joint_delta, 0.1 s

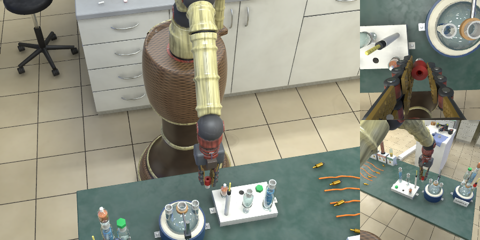R joints 23 30 23 76 1 50 -6, 641 -260 228, -1 1 -100, -30 -95 -1, 22. Torso joints 298. Camera 1405 -765 1568, -59 31 -75, 48 88 -1

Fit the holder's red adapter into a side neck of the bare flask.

R537520478463495539467478
